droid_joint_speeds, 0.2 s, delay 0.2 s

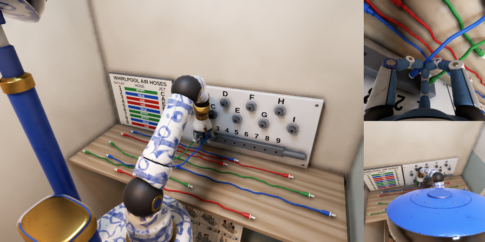R joints 6 44 20 84 -17 51 -81, 603 80 949, 5 3 -100, -18 98 2, 2, tips 0 -11 134, 5 7 133, -5 5 132. Torso joints 581. Base. Camera -285 -366 1655, 73 46 -50, 49 -87 -7

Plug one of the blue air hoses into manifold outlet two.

[0.01, -0.01, 0.00, 0.02, 0.00, -0.01, -0.01, 0.88, 0.000, 0.000, 0.000, 0.000, 0.000, 0.000, 0.000, 0.000, 0.000, 0.000, 0.000, 0.000, 0.00]
